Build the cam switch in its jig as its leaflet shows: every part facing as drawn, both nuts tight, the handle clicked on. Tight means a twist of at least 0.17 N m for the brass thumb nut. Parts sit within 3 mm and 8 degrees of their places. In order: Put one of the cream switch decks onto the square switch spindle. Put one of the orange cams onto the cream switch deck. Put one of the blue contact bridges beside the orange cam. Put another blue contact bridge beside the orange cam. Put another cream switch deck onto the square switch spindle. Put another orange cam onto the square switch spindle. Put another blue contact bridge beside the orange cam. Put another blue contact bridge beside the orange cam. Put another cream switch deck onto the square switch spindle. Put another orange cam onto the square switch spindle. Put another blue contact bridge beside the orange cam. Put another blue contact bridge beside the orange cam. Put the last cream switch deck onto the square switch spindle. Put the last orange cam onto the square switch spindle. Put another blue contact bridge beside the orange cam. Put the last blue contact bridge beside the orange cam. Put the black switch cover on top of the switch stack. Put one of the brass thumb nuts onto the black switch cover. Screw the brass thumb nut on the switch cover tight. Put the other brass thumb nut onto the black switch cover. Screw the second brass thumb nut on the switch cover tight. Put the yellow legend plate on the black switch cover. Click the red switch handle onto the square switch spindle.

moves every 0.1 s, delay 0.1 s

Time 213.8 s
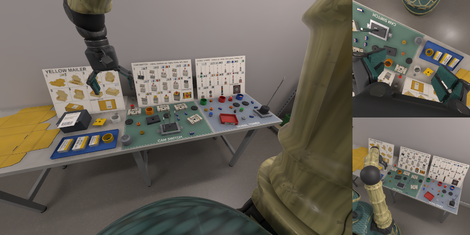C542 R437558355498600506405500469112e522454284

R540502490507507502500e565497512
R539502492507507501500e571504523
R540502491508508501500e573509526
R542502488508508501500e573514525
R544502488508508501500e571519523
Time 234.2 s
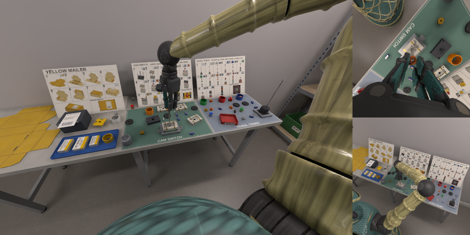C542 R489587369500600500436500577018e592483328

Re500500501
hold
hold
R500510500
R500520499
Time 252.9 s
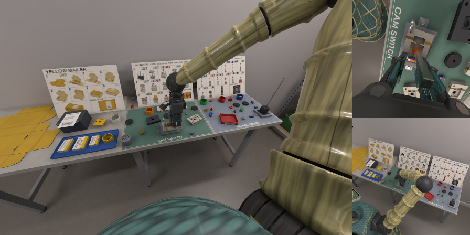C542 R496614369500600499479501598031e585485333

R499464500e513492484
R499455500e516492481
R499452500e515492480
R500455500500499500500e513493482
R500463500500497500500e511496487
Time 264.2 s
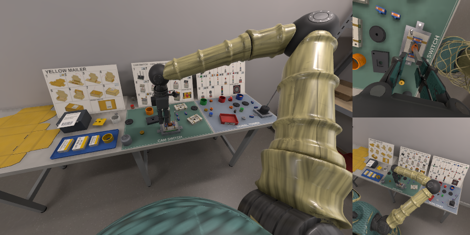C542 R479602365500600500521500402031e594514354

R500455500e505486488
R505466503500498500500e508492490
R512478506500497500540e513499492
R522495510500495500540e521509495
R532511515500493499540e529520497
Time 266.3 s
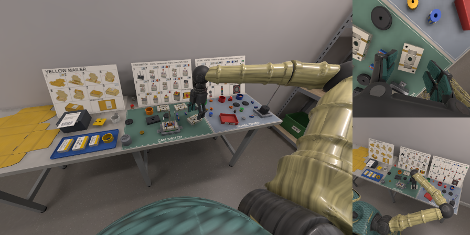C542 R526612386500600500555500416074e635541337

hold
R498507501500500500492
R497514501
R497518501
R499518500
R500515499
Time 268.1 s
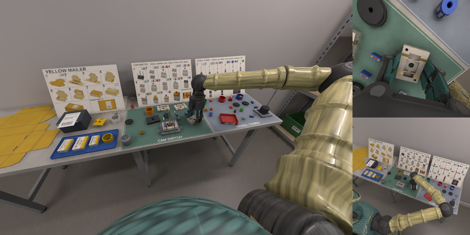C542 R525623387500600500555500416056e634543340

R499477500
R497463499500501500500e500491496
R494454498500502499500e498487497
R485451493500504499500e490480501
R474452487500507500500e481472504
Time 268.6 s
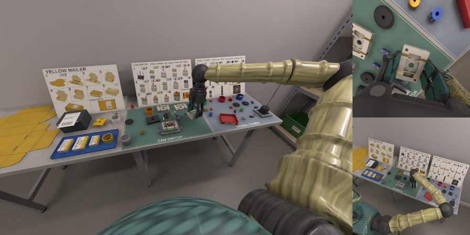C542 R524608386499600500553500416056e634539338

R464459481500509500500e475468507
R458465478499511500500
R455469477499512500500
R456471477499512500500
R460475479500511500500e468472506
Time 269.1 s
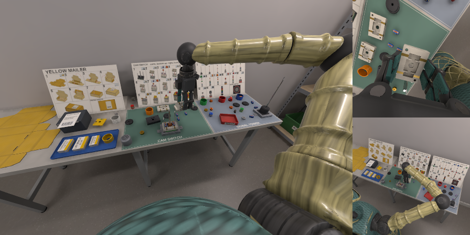C542 R505587376500600500537500407056e620521341

R466481482500509501500
R474496487499507501500
R481509491499505501500
R489515495500503500500
R496515498
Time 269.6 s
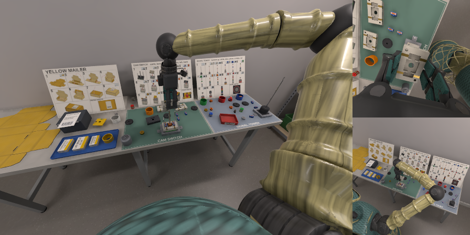C542 R488581368500600500522500402056e606510345

R499509499
hold
hold
R500506500e502506503
R501514500
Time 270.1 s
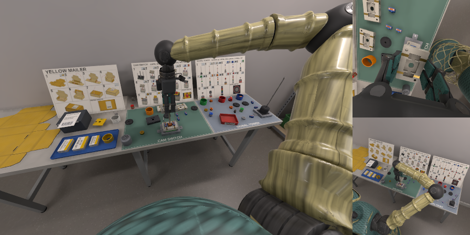C542 R487585367500600500521500402056e604510346

R501518500
R500518500
R499520499
R499523499
R500528499e498511508
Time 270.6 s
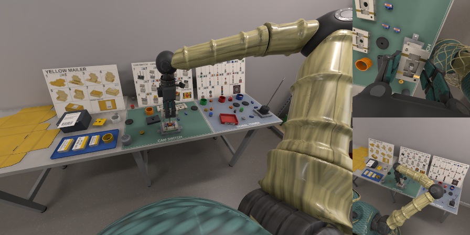C542 R487595367500600500521500402056e603513348

R500531500e498514510
R500527500
R500521499
R500515499
R500511500
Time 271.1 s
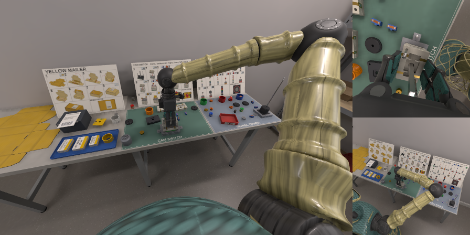C542 R487610367500600500521500402056e602518352

R500506500
hold
R499501499500500500500
hold
hold
R500500500500500500500
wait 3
R499500500500500500514
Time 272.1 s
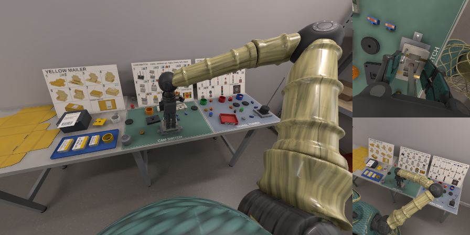C542 R487613367499600500521500402056e601519353

R499500500500500500510
hold
hold
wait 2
R500490500
R500479500
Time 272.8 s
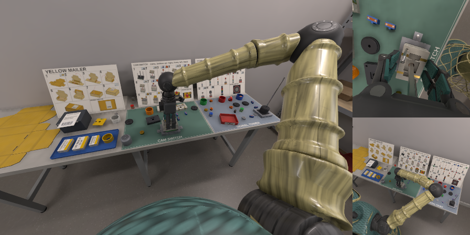C542 R487613367499600500521500402066e601519353

R500466499e504490491
R500456500e504488489
R500451500e505485487
R500452500e504485487
R504462503500503499500e505489489
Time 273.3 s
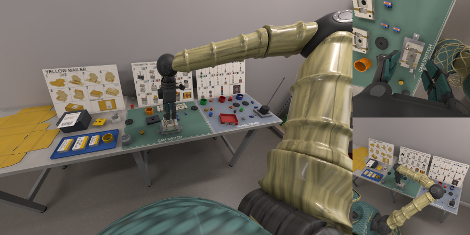C542 R487593367499600500521500402066e604513347

R510474508500506499467
R521489516499511499500
R532501523499517500500
R539508529500521500500e530516490
R543512531500523499500e530519491
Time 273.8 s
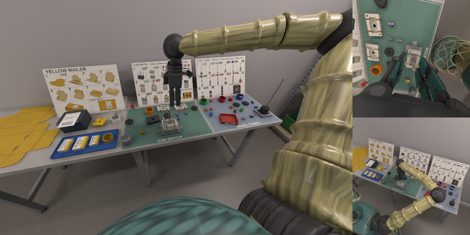C542 R497582374499600500504500400033e612512341

R545513532500524499500e529519489
R545512532500524499500e527518489
R545512532501525499500e525518489
R544513533501525499500e522517490
R545513532500524499500e520517491
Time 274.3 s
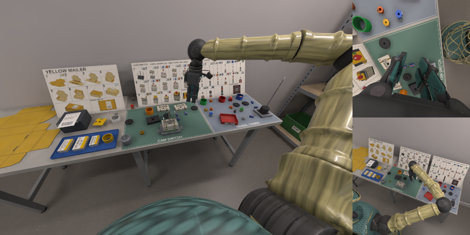C542 R521588391499600499460499409033e628523335

R545512532500524499500e518516491
R545513533501525499500e516516492
R544515532501524499500e513515494
R539521529501521499500e510513496
R533527524501518499500e508515499
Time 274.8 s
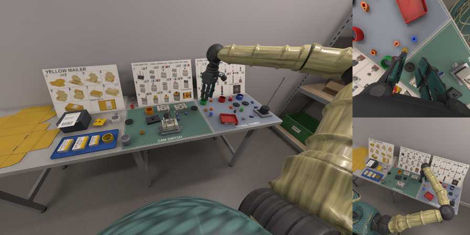C542 R546596409499600499423499436033e638532330

R523531516500513498500e505513501
R513532509500507499500e502511503
R504525504501503499500e502508502
R501516500
R500507499
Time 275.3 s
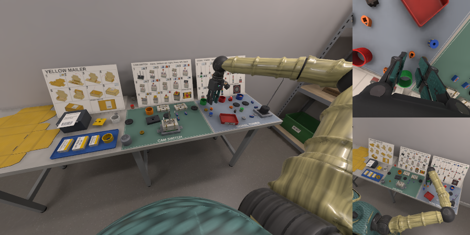C542 R558611417500600499411499454033e640539331

R499502500
R499500500
hold
hold
hold
hold
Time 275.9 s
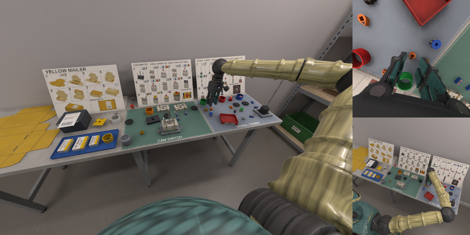C542 R558613417500600500411500454033e640539331

hold
R500505499500500500494
R500512499
R500516499
R499516499
R499513499
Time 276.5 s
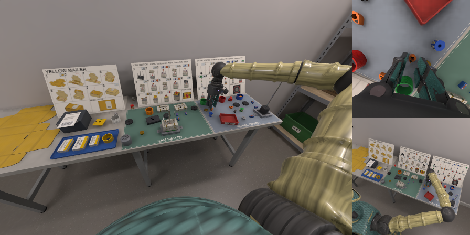C542 R558619417500600500411500454027e640540332

R499509500
R500504500
R500501500
R500499499500500500482
R499499499
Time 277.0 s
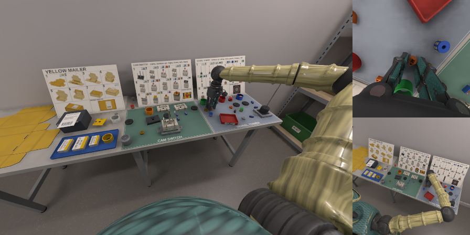C542 R558622417500600500411500454027e640541332

hold
hold
R500500500
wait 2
R499489500
R499476500e502497496
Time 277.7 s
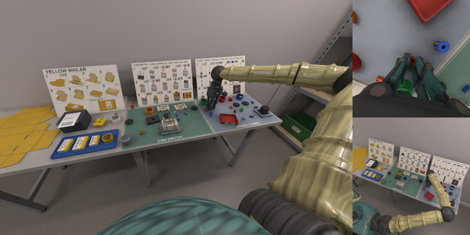C542 R558622417500600499411500454017e640541332

R499461499500499500500e502493494
R498451498500497500500e500488494
R491448493500489500500e498484495
R483451487500480500500e495483497
R475465480500469499500e494487500
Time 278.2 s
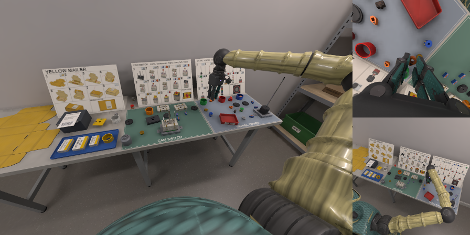C542 R555598415499600500418500443017e640536329

R469479474500461500500e493492503
R467488472499457500500e493493504
R466492471499455500500e492494506
R465493470500455501500e492495506
R465494470500455501500e491495507
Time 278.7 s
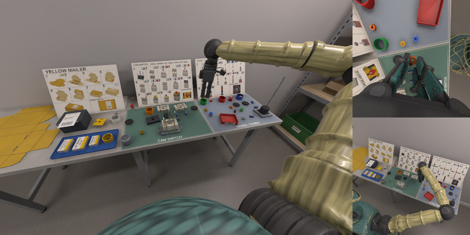C542 R538589400501600500481501402018e637531331

R465494470499454501500e489493508
R465494471499455501500e487492509
R465494471500455501500e485492510
R465494470500455501500e484492511
R465494470499455501500e482492512
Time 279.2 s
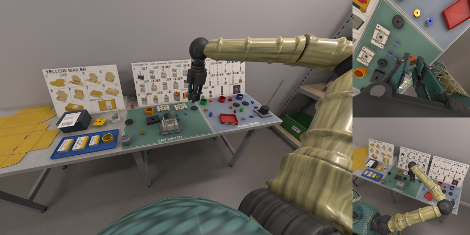C542 R519585384500600501563500422018e630526335

R464494471499455501500e480492513
R465494471500455501500e479492513
R465494471500455501500e478492513
R468494473499458501500e478493513
R471495476499463501500e479495512
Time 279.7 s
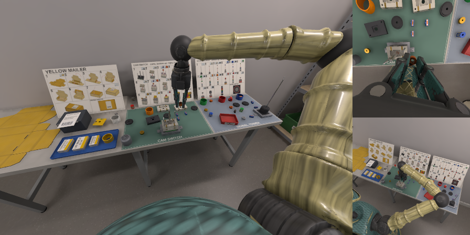C542 R500582369500600501600500497018e619521342

R477498481500470501500e483497510
R483502485500478501500e487499508
R490509491499487501500e492503507
R495513496499494500500
R498509498
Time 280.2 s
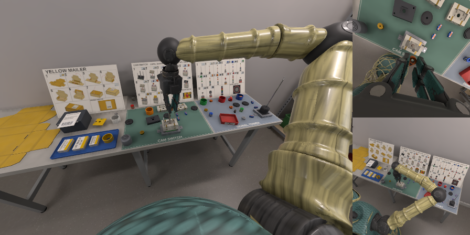C542 R490583361500600500592500539017e610519348

hold
hold
hold
hold
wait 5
R497501506
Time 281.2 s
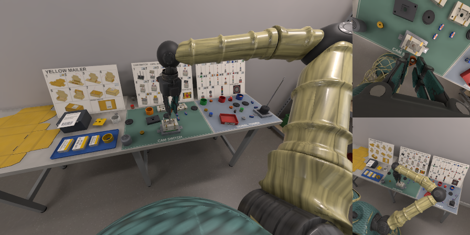C542 R490585360500600500592500540017e610520348

R495501511
R496501511
R497500507
R498501503
R499503501
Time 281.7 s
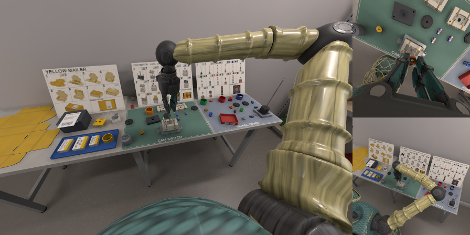C542 R488585365500600500592500540017e608520350

R500505500
R500506499
hold
hold
hold
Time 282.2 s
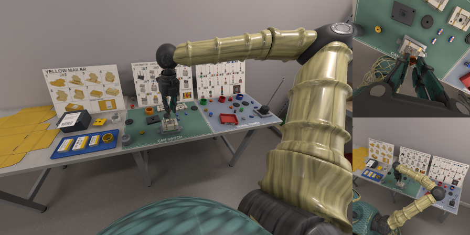C542 R488587365500600500592500540017e607520350

R500511500
R500522500e500510506
R500531500e500514508
R500534499e499513508
R500531499e499511507
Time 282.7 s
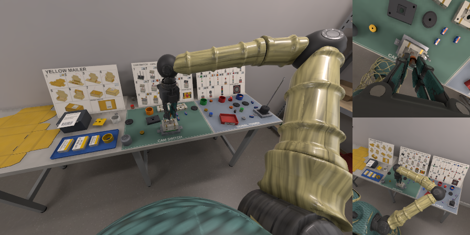C542 R488598365500600500592500540017e607524352

R500524499e499509505
R500518499
R500513499
R500507499
R500502499500500500500
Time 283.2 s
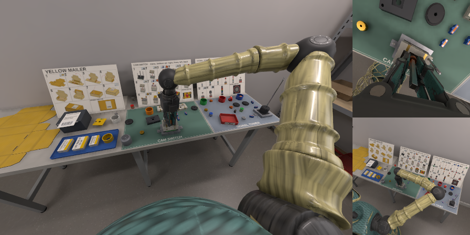C542 R488609365500600500592500540018e606528355

hold
hold
R500500499500500500515
R500500499500500500509
hold
hold
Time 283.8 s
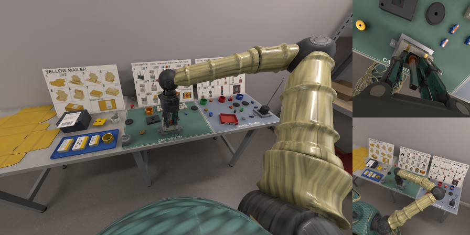C542 R488609365500600500592500540029e606528355

hold
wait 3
R500490500
R500479500
R499466500e503489493
R499457500e503488492
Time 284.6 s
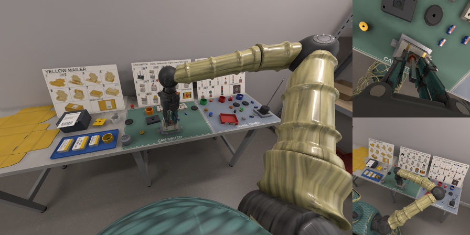C542 R488605365500600500592500540027e607526354

R500456500
R500459501500502500500
R503469505499507500500
R506481511499513499511
R512496519500522499500e507500495
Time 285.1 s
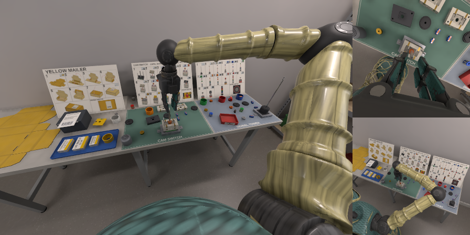C542 R489583366499600500594501535027e609519349

R517507524500531499500e511505496
R520513529500537500500e513506495
R522515532500540500500e512505495
R523516533500542499500e511505495
R523515533501542499500e509505496
